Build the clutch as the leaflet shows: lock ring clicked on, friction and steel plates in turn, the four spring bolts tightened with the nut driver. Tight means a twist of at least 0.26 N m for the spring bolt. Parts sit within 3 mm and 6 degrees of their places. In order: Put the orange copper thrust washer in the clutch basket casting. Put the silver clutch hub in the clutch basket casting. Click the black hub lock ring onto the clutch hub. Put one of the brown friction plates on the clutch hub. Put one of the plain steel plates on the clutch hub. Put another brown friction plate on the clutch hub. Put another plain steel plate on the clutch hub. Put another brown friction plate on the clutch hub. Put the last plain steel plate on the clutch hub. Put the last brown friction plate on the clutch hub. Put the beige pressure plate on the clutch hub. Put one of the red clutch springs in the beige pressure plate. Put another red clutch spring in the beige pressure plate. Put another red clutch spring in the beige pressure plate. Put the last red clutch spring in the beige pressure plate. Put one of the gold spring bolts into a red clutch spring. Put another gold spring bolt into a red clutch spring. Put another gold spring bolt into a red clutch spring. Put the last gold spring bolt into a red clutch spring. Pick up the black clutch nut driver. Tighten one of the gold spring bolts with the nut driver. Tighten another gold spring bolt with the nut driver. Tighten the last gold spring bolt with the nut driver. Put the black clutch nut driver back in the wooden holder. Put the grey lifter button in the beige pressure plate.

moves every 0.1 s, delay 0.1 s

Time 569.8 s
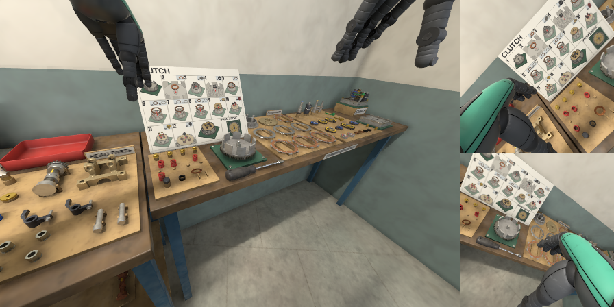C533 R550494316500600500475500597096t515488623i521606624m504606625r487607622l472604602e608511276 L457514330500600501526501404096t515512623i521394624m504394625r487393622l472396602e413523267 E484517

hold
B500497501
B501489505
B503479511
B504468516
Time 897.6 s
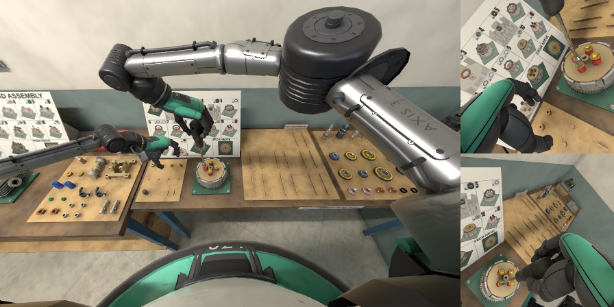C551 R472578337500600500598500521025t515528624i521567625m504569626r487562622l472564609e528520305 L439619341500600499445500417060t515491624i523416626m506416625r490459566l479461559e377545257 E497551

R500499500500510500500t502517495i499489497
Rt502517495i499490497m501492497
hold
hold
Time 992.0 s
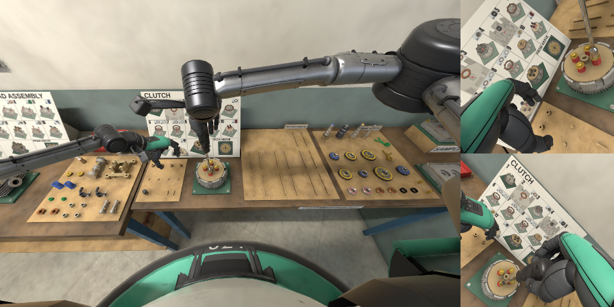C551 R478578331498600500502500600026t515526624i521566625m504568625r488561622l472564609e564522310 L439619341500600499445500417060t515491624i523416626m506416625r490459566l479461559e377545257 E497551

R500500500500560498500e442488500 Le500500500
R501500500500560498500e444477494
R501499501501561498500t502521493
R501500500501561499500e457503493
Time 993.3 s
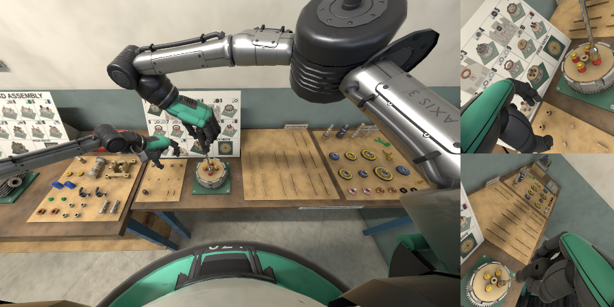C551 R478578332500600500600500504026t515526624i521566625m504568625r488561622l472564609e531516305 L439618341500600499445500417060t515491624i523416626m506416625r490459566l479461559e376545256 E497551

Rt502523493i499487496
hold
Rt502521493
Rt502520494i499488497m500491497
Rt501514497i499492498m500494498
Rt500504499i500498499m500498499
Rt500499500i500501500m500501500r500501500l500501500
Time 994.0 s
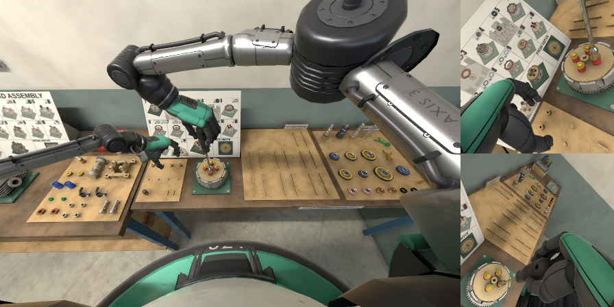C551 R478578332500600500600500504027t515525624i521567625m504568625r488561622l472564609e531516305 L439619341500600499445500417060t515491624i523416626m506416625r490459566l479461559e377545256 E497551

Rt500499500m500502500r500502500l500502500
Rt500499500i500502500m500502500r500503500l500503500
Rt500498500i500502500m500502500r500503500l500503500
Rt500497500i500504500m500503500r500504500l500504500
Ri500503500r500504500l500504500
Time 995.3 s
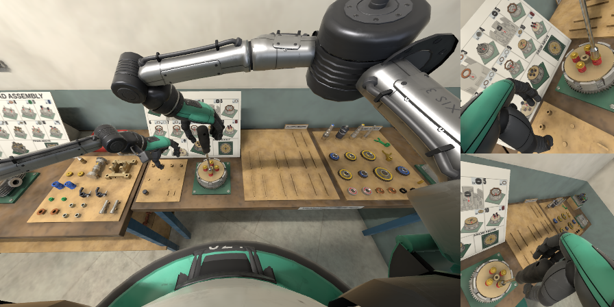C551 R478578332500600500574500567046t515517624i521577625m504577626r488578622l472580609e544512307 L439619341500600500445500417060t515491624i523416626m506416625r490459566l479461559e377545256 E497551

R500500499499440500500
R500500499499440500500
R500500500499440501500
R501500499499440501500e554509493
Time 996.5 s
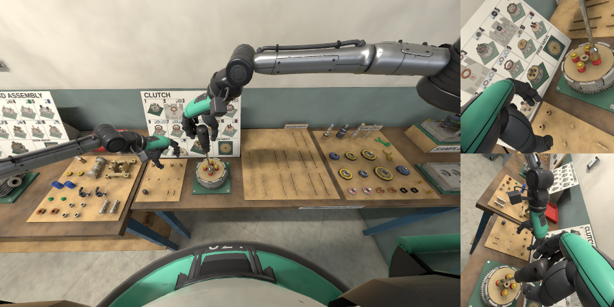C551 R478577331501600501401500516046t515516624i521577625m504578626r488578622l472580609e582522305 L439618341500600500445500417060t515491624i523416626m506416625r490459566l479461559e377545256 E497551

R502501499498444500500
R501499500499441501500
R500499500499439501500t500505500i500495500m500495500r500495500l500496500
R500499500499439500500m500494500l500495500e440495507
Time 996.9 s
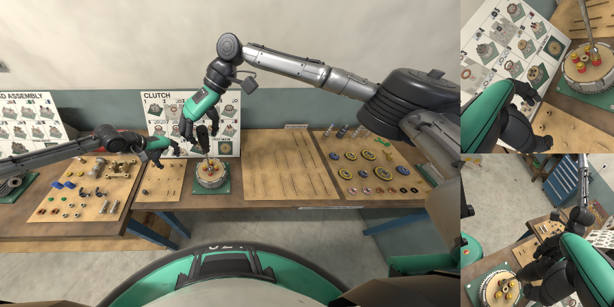C551 R479578331500600501419500442046t515516624i521577625m504578626r488578622l472580609e570537309 L439619341500600499445500417060t515491624i523416626m506416625r490459566l479461559e376545256 E497551

R500499500499449499500t500509500i500491500m500491500r500491500l500491500
R500498500499472499500t500504500i500495500r500495500l500495500
R501499499500491499500t500504500i500495500m500494500r500495500l500495500
Rt499500500i500495500m500498500r500496500l501495500
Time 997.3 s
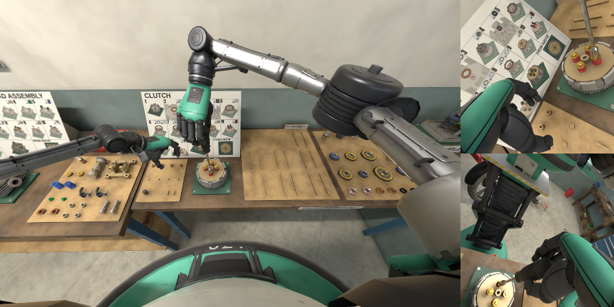C551 R479578331499600500474499403031t515524624i521569626m504569626r488570622l472572609e551536310 L439619341500600499445500417060t515491624i523416626m506416625r490459566l479461559e377545257 E497551

R501500500500500499500t501510498i500494499m500497499r500494500l501493500
R500500500t502524492i499489496m500494497
Rt504536486i499484494m501490496l500497500
Rt503533487i499483494
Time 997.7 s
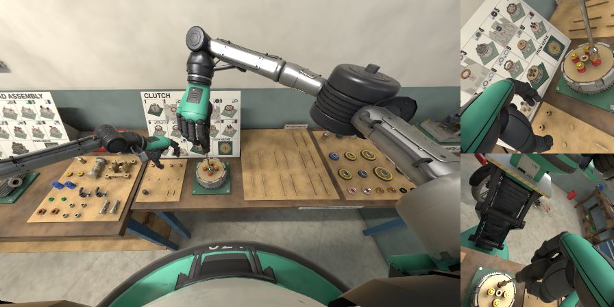C551 R479578331500600500476500403026t515526624i521566625m504568626r488564622l473566609e550536310 L439619341500600499445500417060t515491624i523416626m506416625r490459566l479461559e376545257 E497551

R500499499500509500500t503532487i499481493m501487495r500498500l500498500
R500500499501532500500e533503500
R501500499501551500500t503529489i499482494
R501501499500559500500t502526491i500484495m501488496e558502493
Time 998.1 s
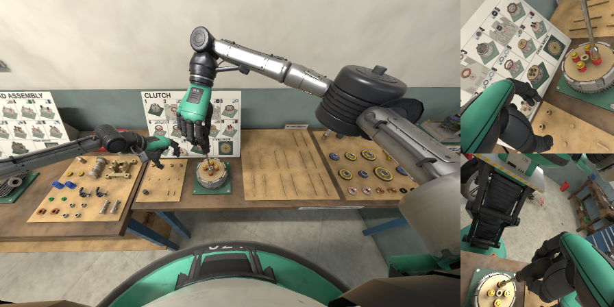C551 R479578331500600500457500410025t515528623i520566625m504569626r488562622l473563609e556537310 L439619341500600499445500417060t515491624i523416626m506416625r490459566l479461559e377545256 E497551

R500501499500560500500t502524492i500485496m501489497
R499501500500557500500t501521493i500487496m500490497
R498501500501554501500t501519494i499489497
R498501500501551500500t501517495i499490497m500491497e526480491
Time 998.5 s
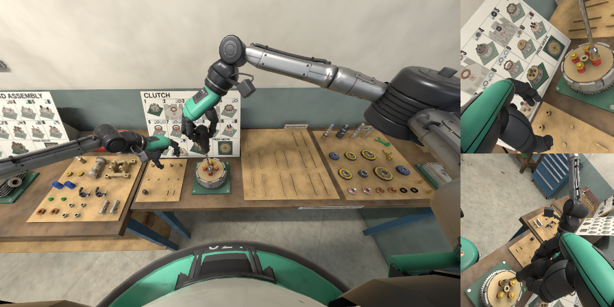C551 R479577331501600500404501472025t515527624i521566625m504568626r488561622l473563609e577535307 L439618341500600499445500417060t515491624i523416626m506416625r490459566l479461559e376545257 E497551

R499501500500548500500t501516496
R499501500501547500500i500491498m501492498e504489498
R499501500501548500500t501519495i500490498
R499501500501549500500t502521493i500490497m501492497
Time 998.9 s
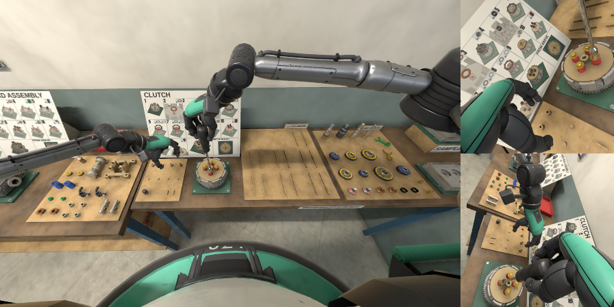C551 R478577331501600500409501542026t515526624i521565625m503568625r488561622l473563609e584528305 L439618341500600500445500417060t515491624i523416626m506416625r490459566l479461559e376545257 E497551

R499501501501553499500t502521494e472489509
R498501501501558499500t502519494i499490497
R498501501501561499500t502521493i499489497m500491497e449493512
R499500501501561499500t502523492i499488496m500490497
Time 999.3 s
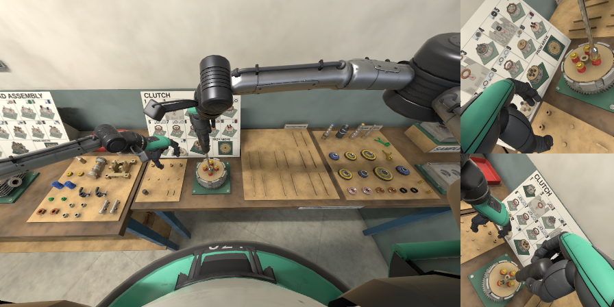C551 R478578331499600499465501594025t515527624i521565625m504568625r488561622l473563609e573525308 L439619341500600499445500417060t515491624i523416626m506416625r490459566l479461559e376545257 E497551

R500500501501560498500t502524492e442493505 Le500500500
R500500501500560498500i499487496e443477498
R501500501501561498500e445476493
R501499501501561498500t502523493e452495493
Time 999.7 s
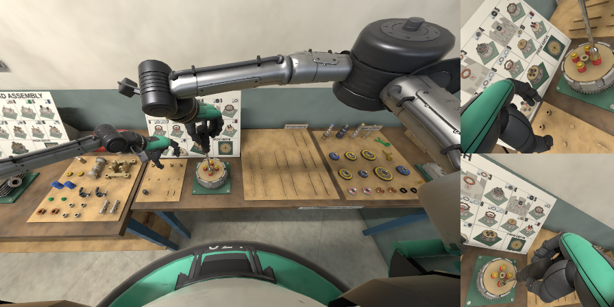C551 R478578331499600499550501587025t515527624i521566625m503568626r488561622l473563609e551521310 L439619341500600499445500417060t515491624i523416626m506416625r490459566l479461559e377545256 E497551

R500499500500561499500t502521493i499488496e458497491
R501499500499558499500e463488488
R501499500500538499500t502520494i500489497m501490497
R500498499500515500500t502519494
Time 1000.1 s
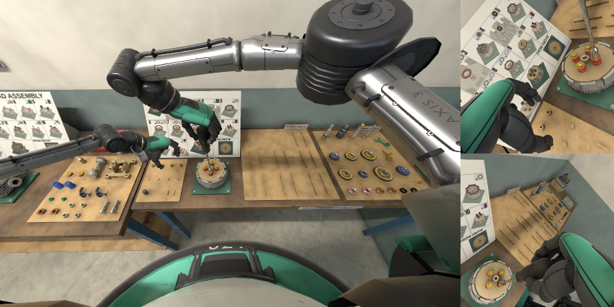C551 R478578332500600500599500517025t515527624i521566625m503568626r488561622l473563609e533517306 L439619341500600500445500417060t515491624i523416626m506416625r490459566l479461559e377545256 E497551

Rm501491497
Rt502518495i499490497
Rt501514496i499492498m501492497
R500499500t500506499i500497499m500497499
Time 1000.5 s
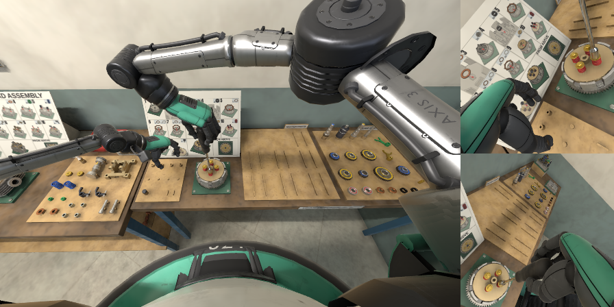C551 R478578332500600500600500503025t515527624i522566625m504569626r488561622l473563609e531517305 L439618341500600499445500417060t515491624i523416626m506416625r490459566l479461559e376545256 E497551

Rt500499500i501500500m500501500
Rt500499500i500501500r500502500l500502500
Rt500499500i500502500m500502500r500503500l500503500
Rt500499500i500503500m500502500r500504500l500504500
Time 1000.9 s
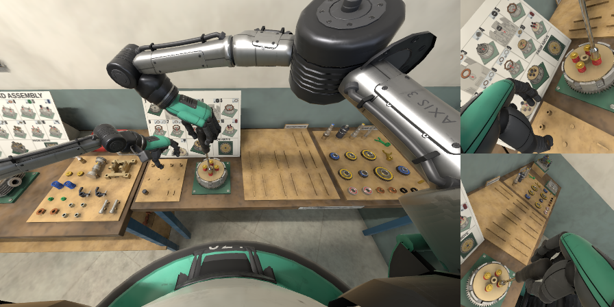C551 R478578332500600500600500503029t515525624i522567625m504570626r488562622l473564609e531516305 L439618341500600499445500417060t515491624i523416626m506416625r490459566l479461559e377545256 E497551

Rt500497500i500504500m500504500r500504500l500504500
Ri500503500
Rm500501500r500506500l500507500
Ri499501500m500499499r500506500
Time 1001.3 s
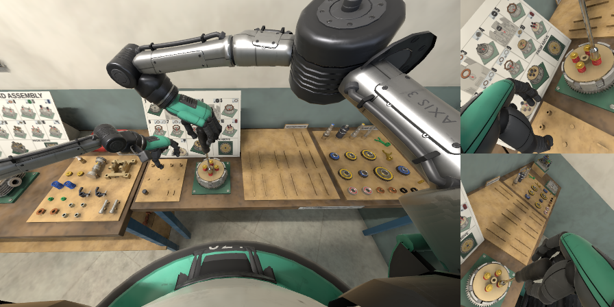C551 R478578332500600500600500503035t515522624i522571625m504574626r488567622l473568609e531516305 L439618341500600499445500417060t515491624i523416626m506416625r490459566l479461559e377545256 E497551

R500500500500498500500t500498500i499502500m500500499r500507500l500507500
R500501499500478500500t500494500i499506500m500504499r500508500l500508500e511502504
R500501499500455500500l500506500e524503508
R500500498499443500500t500496500i500504500e534499508
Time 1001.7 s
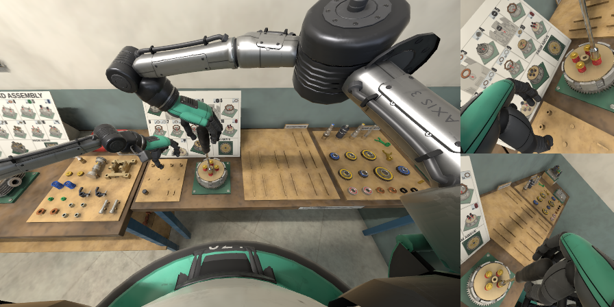C551 R478578332500600500597500525041t515519624i521575625m504575625r488576622l473578610e533517306 L439619341500600499445500417060t515491624i523416626m506416625r490459566l479461559e377545256 E497551

R500499498499440500500
R500500499500440500500
R500499499500440501500
R501500498499440501500e555493498
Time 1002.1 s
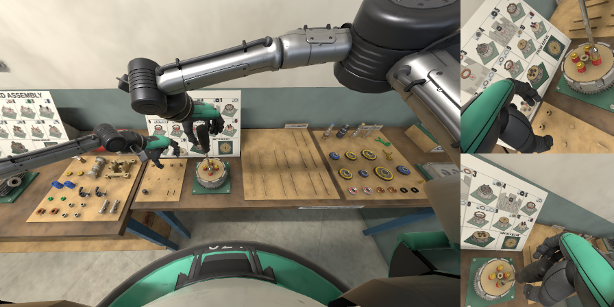C551 R477577331500600500542500591046t515516624i521577625m504577625r488578622l473580609e548514309 L439618341500600500445500417060t515491624i523416626m506416625r490459566l479461559e376545256 E497551

R502501498499440500500
R502500499499440500500e554502491
R501501499499441501500
R501500500499447501500
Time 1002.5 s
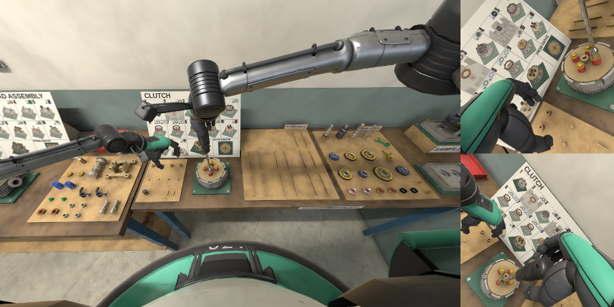C551 R478578330501600500447501585046t515516624i521577625m504577625r488578622l473580609e575515306 L439619341500600499444500417060t515491624i523416626m506416625r490459566l479461559e376545257 E497551

R501499501499453501500e526511493
R501500501498456501500
R501500501498457502500
R501500501498458501500
